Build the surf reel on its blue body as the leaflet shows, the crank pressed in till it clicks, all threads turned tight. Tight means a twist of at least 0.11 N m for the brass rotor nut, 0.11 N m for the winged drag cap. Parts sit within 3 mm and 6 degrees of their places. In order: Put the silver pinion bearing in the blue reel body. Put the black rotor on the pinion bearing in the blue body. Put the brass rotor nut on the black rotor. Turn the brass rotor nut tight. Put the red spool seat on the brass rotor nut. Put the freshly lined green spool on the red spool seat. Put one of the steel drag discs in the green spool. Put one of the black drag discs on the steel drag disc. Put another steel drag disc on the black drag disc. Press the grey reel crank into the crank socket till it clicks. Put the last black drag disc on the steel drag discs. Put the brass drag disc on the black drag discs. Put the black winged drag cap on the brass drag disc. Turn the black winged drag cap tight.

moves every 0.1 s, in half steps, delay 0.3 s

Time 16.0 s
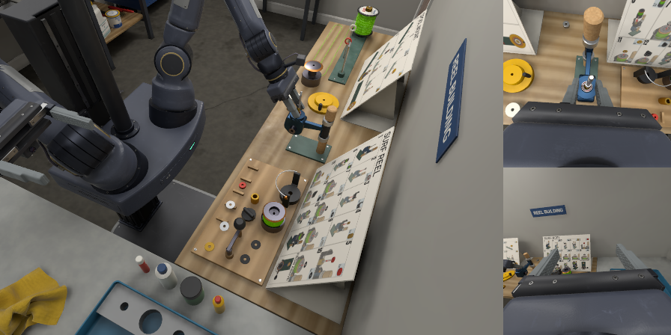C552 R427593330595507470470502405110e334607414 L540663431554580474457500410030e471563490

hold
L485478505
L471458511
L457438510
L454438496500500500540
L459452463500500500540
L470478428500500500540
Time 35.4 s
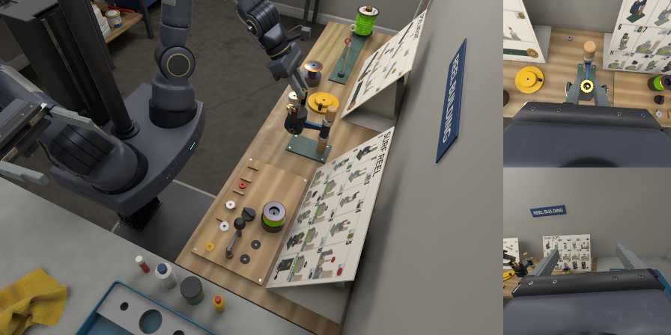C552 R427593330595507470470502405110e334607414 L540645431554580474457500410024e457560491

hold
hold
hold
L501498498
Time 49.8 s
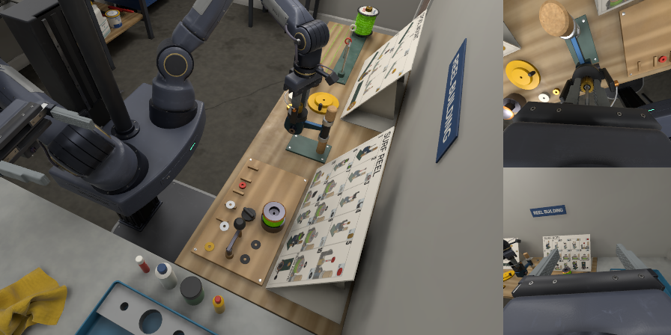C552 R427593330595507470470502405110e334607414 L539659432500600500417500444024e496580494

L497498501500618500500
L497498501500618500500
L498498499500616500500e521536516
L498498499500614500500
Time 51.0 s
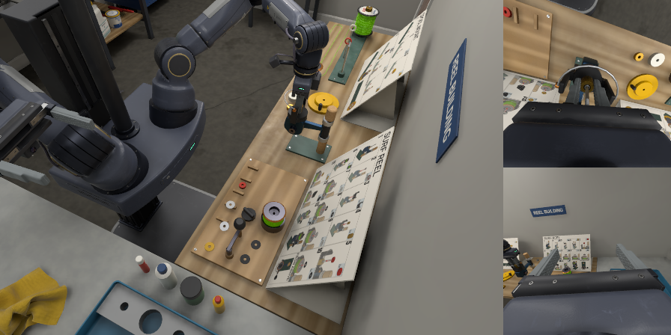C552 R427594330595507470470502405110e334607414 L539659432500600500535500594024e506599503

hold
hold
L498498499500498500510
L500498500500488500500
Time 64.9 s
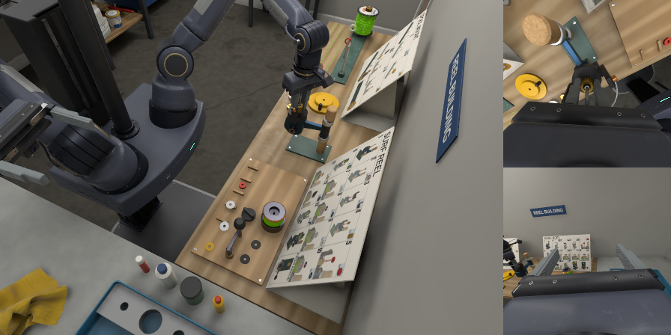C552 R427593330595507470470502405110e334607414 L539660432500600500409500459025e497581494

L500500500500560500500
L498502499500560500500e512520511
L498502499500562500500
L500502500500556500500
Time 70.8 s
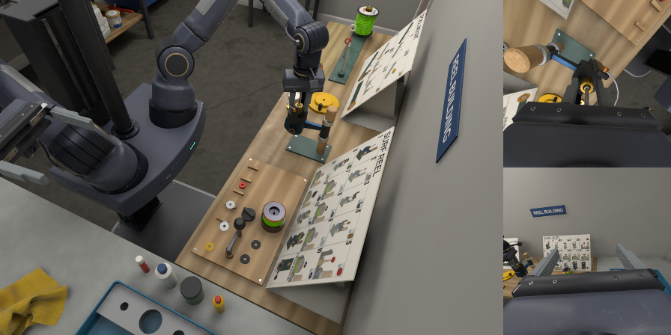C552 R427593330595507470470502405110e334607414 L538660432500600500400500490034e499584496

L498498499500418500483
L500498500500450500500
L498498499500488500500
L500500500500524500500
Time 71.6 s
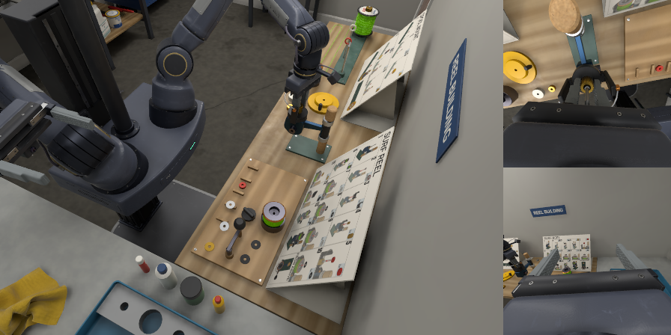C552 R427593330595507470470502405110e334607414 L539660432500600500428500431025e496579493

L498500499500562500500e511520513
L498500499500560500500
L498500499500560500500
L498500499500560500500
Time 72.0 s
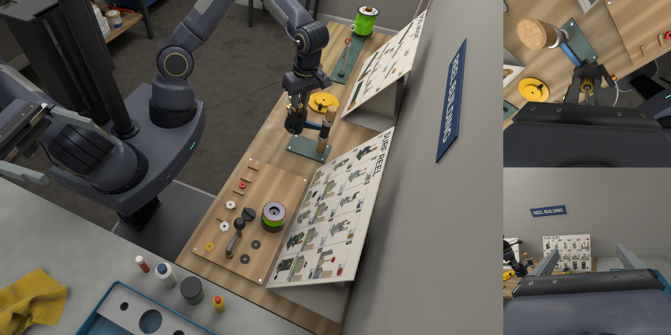C552 R427593330595507470470502405110e334607414 L539660432500600500406500465025e497581494

L498500499500558500500
L498500499500560500500
L499500502500556500500
L499500502500538500500
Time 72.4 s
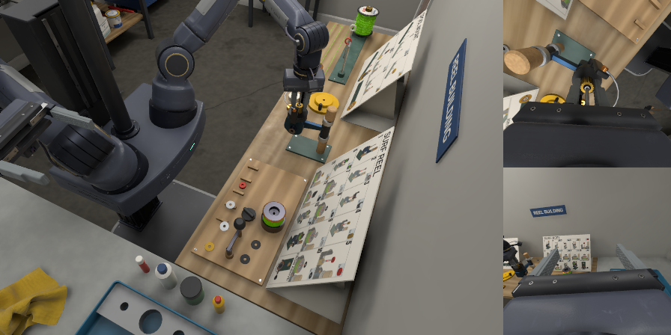C552 R427593330595507470470502405110e334607414 L539660431500600500400500507024e499585497

L498500499
hold
hold
L498500499500500500510
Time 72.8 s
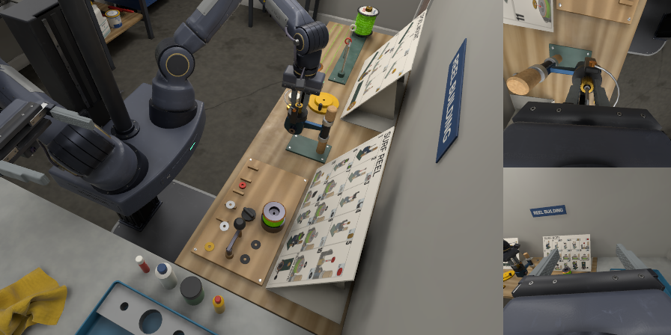C552 R427593330595507470470502405110e334607414 L539660432500600500407500538024e500587498

L498500499500500500507
hold
hold
hold
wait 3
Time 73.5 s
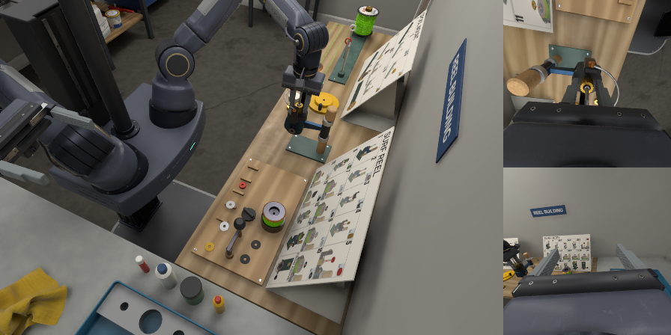C552 R427593330595507470470502405110e334607414 L539660432500600500407500538031e500587498

L498500499500454500500
L498500499500406500500
L500498500500384500500
L500498500500392500500
L500498500500430500500
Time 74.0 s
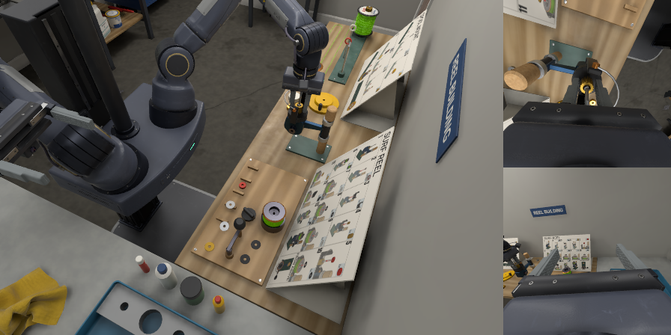C552 R427593330595507470470502405110e334607414 L538660432500600500401500517031e500587498

L498498499500474500500
hold
L500500500500500500469
hold
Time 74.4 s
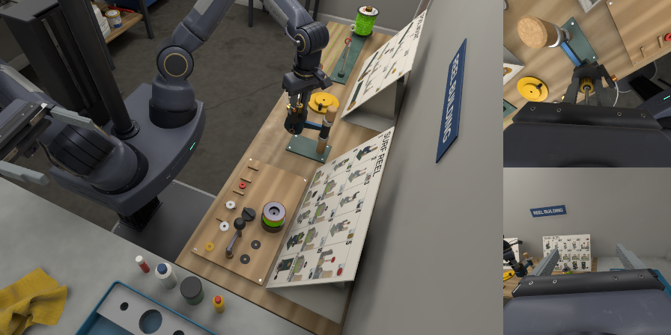C552 R427593330595507470470502405110e334607414 L539660432500600500409500458031e497581494

hold
hold
hold
hold
hold
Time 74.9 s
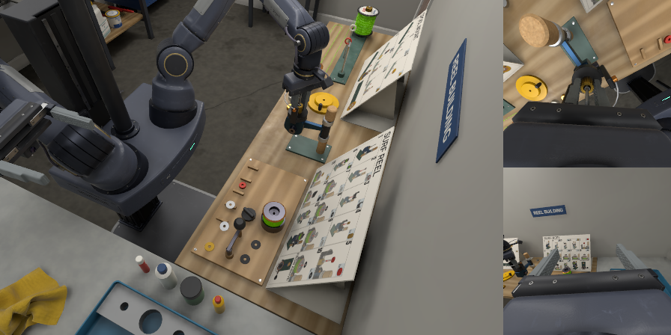C552 R427593330595507470470502405110e334607414 L539660432500600500410500456024e497581494

hold
L498498499500516500500e505508507
L498498499500532500500
L500500500500498500500
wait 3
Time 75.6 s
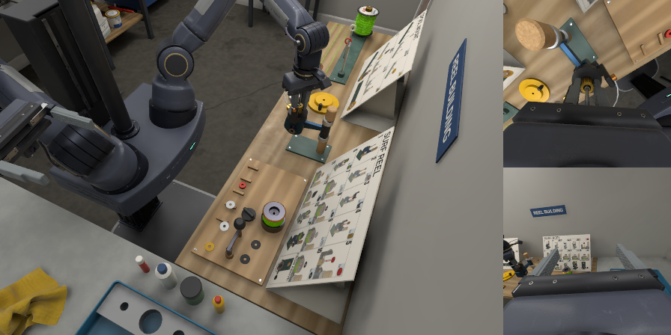C552 R427593330595507470470502405110e334607414 L539660432500600500408500462024e498583495

hold
L500500500500520500500
L500500500500540500500
L500500500500550500500
L500500500500550500500
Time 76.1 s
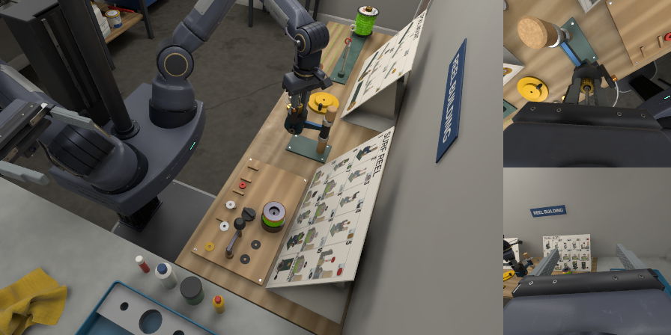C552 R427593330595507470470502405110e334607414 L539660432500600500409500459024e497582495

L499500502500552500500
L500500500500548500500
L500500500500532500500
hold
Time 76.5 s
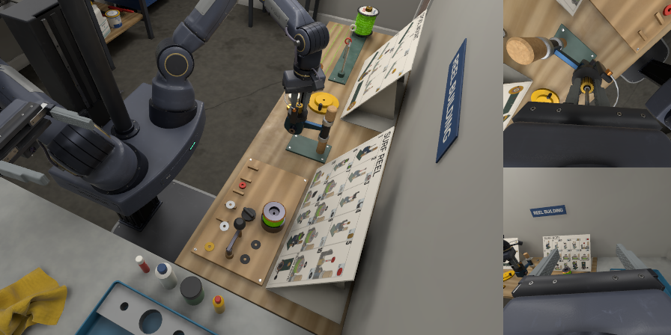C552 R427593330595507470470502405110e334607414 L539660431500600500401500489024e498584496

hold
L498500499500502500510
L498500499500502500509
hold
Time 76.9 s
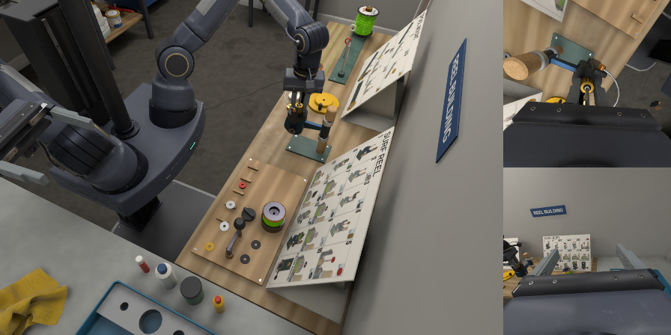C552 R427593330595507470470502405110e334607414 L539660432500600500401500510024e499585497

hold
L500498500
hold
hold
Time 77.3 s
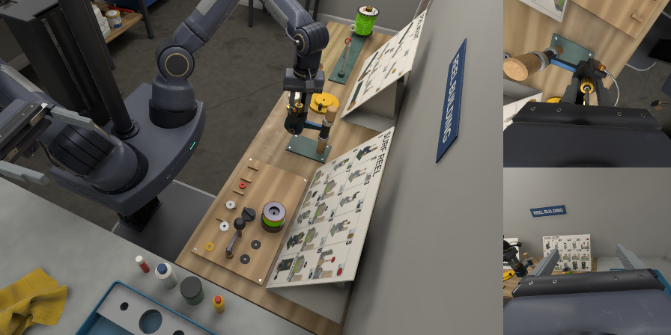C552 R427593330595507470470502405110e334607414 L539660432500600500401500511034e499585497

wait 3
L498474499
L498444499
L498416499
L497404498500500500505
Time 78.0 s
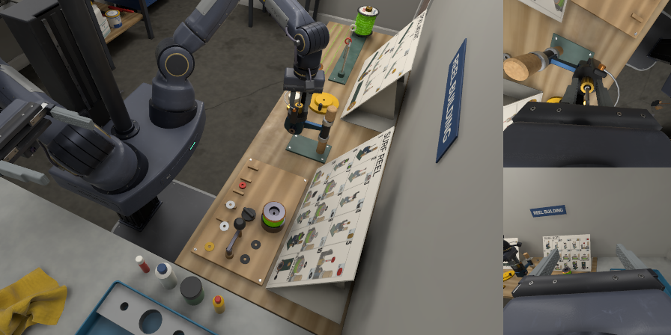C552 R427593330595507470470502405110e334607414 L539660432500600500401500511033e499585497

L486406485497500501500
L472422468492500502500
L453456445486500501500
L437492429480500502500
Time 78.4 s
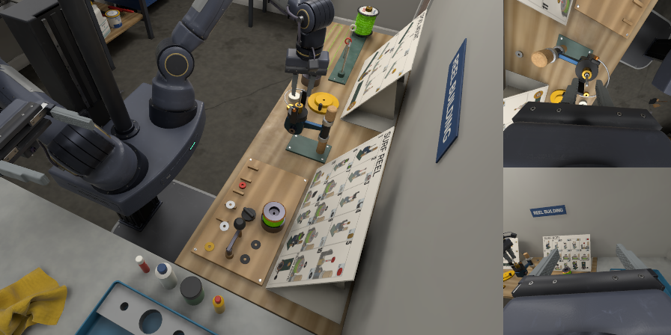C552 R427593330595507470470502405110e334607414 L538643431500600500401500511033e495580496

L433528427477500503500
L441554434476498502500
L449572441476498502500
L450580442476500502500
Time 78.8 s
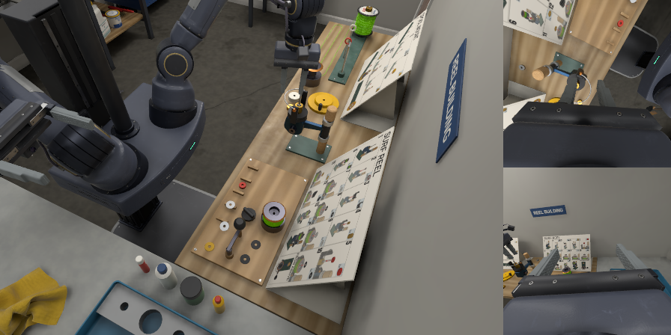C552 R427593330595507470470502405110e334607414 L528636419499599488401500511038e491576494

L455582446477500503500e532530505
L455582446477500503500
L453582445476500502500
L454580448477498500500
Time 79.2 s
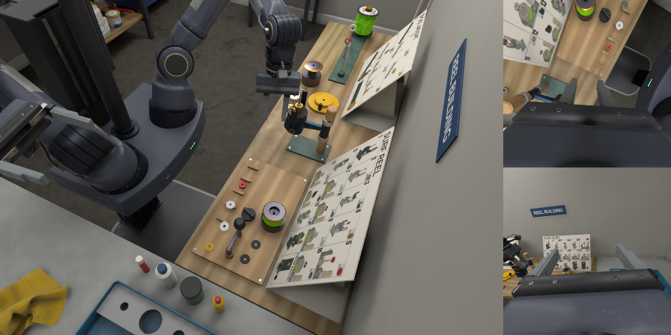C552 R427593330595507470470502405110e334607414 L517651407497596472401500510038e493578495

L452582447477498500500
L455580446477500503500
L456578447477500503500
L455576449478500501500
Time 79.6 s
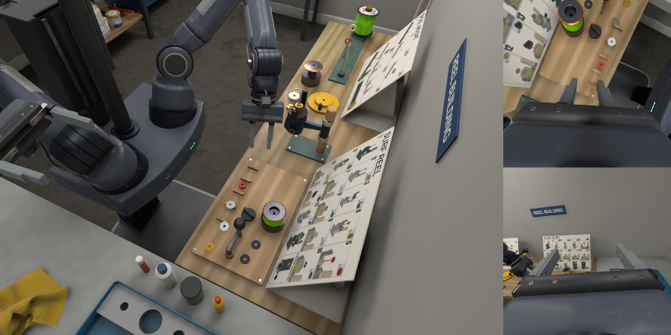C552 R427593330595507470470502405110e334607414 L507668396496590457400500509038e501585493

L463560460481500501500
L472542472487500502500e506488434
L485522487e501494462
Le501498487
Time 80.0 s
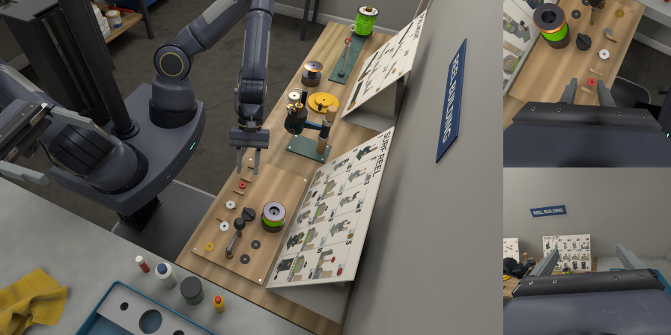C552 R427593330595507470470502405110e334607414 L498684385495583444400500510038e508589482

L499500502
hold
hold
L500514500
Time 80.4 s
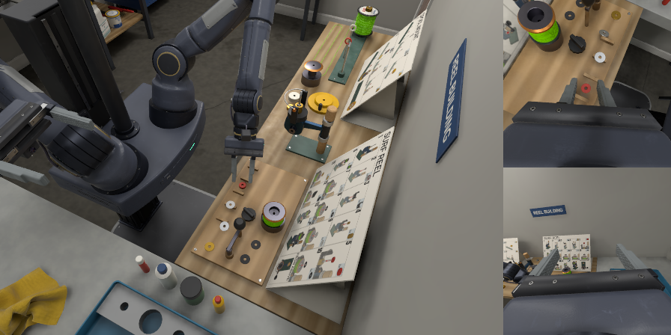C552 R427594330595507470470502405110e334607414 L495688382494580440400499509038e509587473

L500528500
L500532500
L502524501498500499500
L502514501
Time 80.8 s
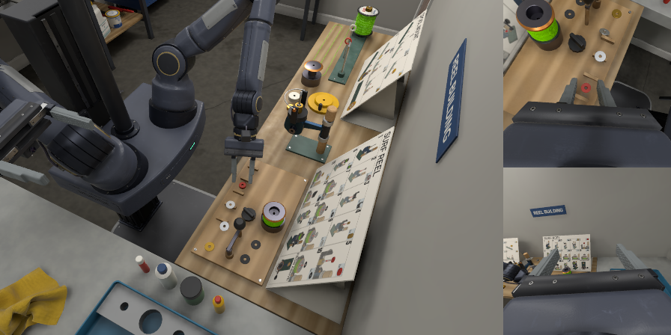C552 R427593330595507470470502405110e334607414 L495690382494580441400500509038e509587472

hold
L500500500
L500500500500500500480
hold
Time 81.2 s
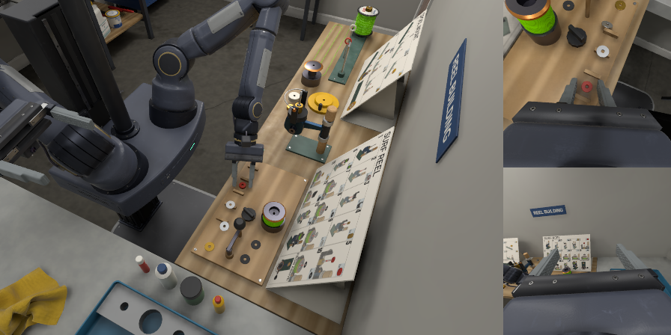C552 R427593330595507470470502405110e334607414 L496695382494580440400500510038e514595473

hold
hold
hold
hold
hold
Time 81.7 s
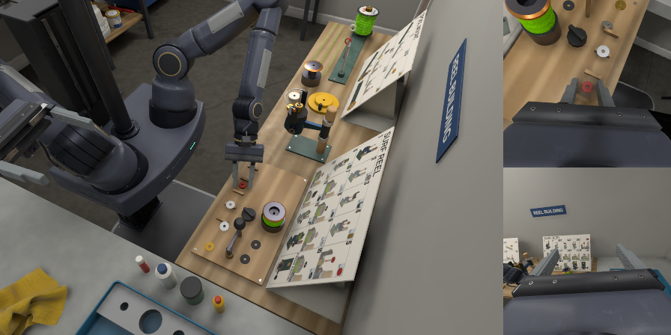C552 R427594330595507470470502405110e334607414 L496695382494580440400500510028e514595473

L499498502500500500495
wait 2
L498500499
hold
L500496500500498500500
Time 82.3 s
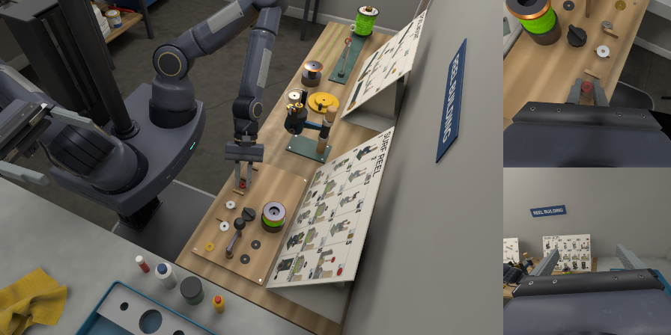C552 R427594330595507470470502405110e334607414 L496694382494580440400500510021e514595473

L506472506500494500500
L513448514500490500500
L525430528501478498500
L540424539500468500500e418418538
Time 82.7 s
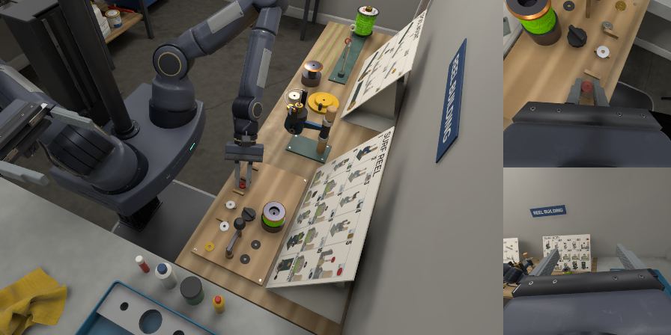C552 R427594330595507470470502405110e334607414 L496694382495580440400500509021e514595473

L545424546500462500500e422440559
L545426546500462500500e428458565
L546426549500460500500
L547426547500462500500
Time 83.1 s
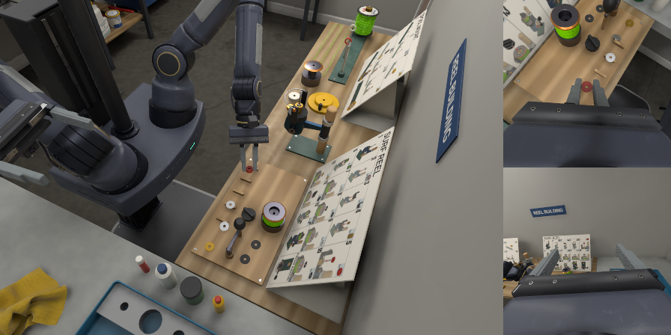C552 R427593330595507470470502405110e334607414 L502679389505580440400500491021e500578477

L547424547500462500500
L544426548500462500500
L546424549500460500500
L546426549500462500500
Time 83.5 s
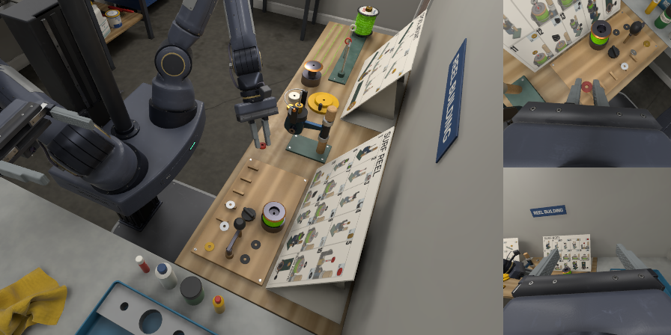C552 R427593330595507470470502405110e334607414 L511666398520580443406500467021e484570490

L546428549500462500500
L546430552500462500500
L549444556500462500500
L553460560500462500500e457488478
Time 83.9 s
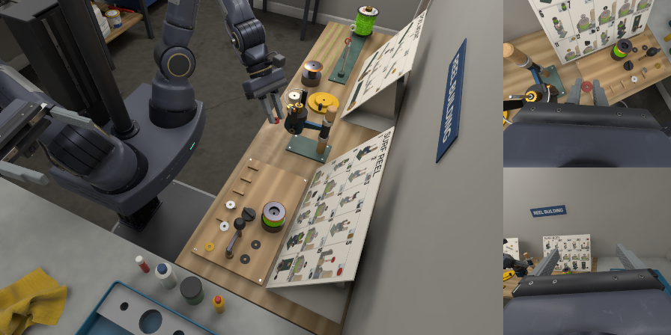C552 R427593330595507470470502405110e334607414 L521648409537580452421500439021e465563494

L558478568500462500500e488498498
L560492569500464500500e505502503
L544508553500470500500e517504507
L526516531500478500500
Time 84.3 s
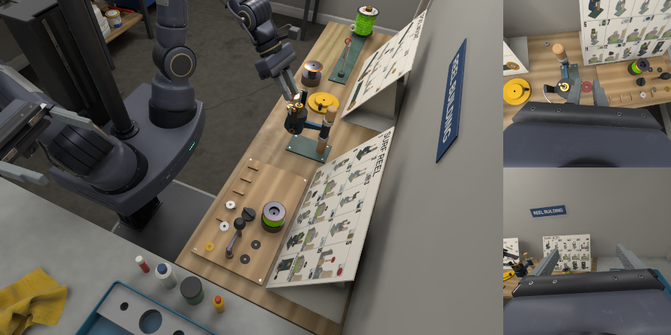C552 R427594330595507470470502405110e334607414 L530638420547580463437500422021e449557487

L510512510
hold
hold
hold
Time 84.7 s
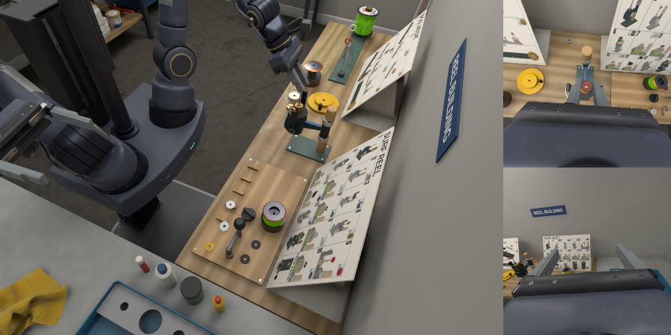C552 R427593330595507470470502405110e334607414 L540639430554580473455500410021e452558489

L500502500
L500504500
L499506502500498500500
L498510499
L498512499
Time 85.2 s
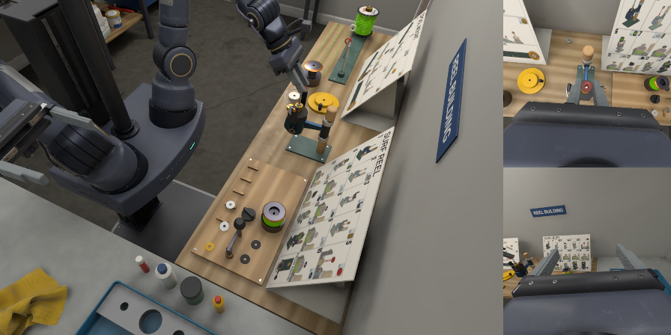C552 R427593330595507470470502405110e334607414 L540640431554580474456500410021e453558489

L500512500
L500508500
hold
hold
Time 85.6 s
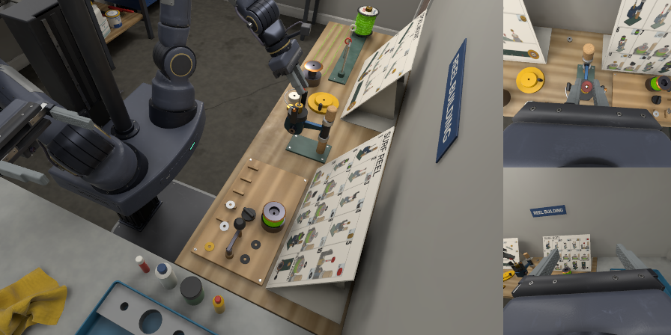C552 R427593330595507470470502405110e334607414 L540642431554580474457500410021e454559490

L500522500
L500544500
L500552500
L500542500
